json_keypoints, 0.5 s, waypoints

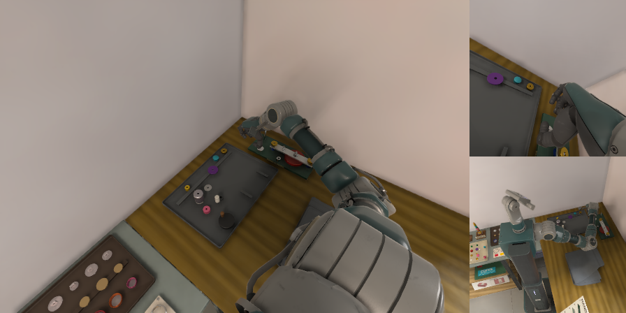R 479 -527 103, 2 -1 -100, 100 -6 2, 24, tips 17 19 107, 16 74 107, 6 43 74, -10 41 66, -21 39 60. Base. Head -46 48. Camera 107 -62 682, 47 -48 -75, -72 -70 0
{"arm": {"points": [476.7, -524.9, 222.7, 456.9, -525.2, 102.3, 501.2, -527.8, 103.2], "thumb": [16.5, 19.4, 106.6], "index": [16.5, 74.2, 107.4], "middle": [6.3, 43.4, 74.1], "ring": [-10.1, 40.6, 65.7], "little": [-21.2, 39.0, 59.6]}, "base": [0.0, 0.0, 0.000], "head": [-0.797, 0.838]}

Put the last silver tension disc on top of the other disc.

{"arm": {"points": [483.6, -411.4, 221.6, 466.6, -423.1, 101.3, 504.3, -400.4, 101.8], "thumb": [16.6, 19.7, 105.8], "index": [16.2, 74.7, 107.2], "middle": [6.4, 43.5, 73.7], "ring": [-10.1, 40.7, 65.7], "little": [-20.9, 38.9, 59.6]}, "base": [0.1, -0.1, 0.000]}
